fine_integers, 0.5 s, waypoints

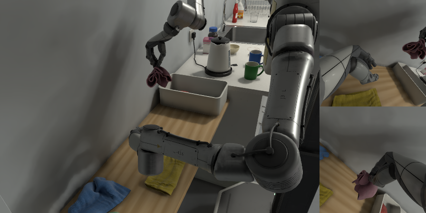R 549 119 402, 0 0 -100, 99 11 0, 0, tips 18 46 132, 20 60 136, 5 58 134, -12 54 132. L 492 350 221, -5 -91 -42, -100 6 0, 24, tips 15 -31 134, 25 -71 135, 6 -71 135, -11 -71 131. Camera 139 1014 818, 35 -77 -54, -92 -38 -6
54893,11902,40184,-20991,-23371,59,0,1793,4592,13247,1972,6043,13554,547,5757,13426,-1168,5370,13160,49180,35045,22147,14693,-15562,9381,2380,1530,-3089,13435,2495,-7077,13502,635,-7101,13490,-1109,-7059,13130

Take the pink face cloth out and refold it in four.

54969,11573,39262,-23292,-21136,72,0,2096,7303,11834,2123,3948,12653,589,4979,13007,-1170,5450,13161,50646,31231,25064,15041,-14688,10265,502,1675,-4761,12945,2369,-6250,13278,636,-6672,13366,-1112,-7047,13132
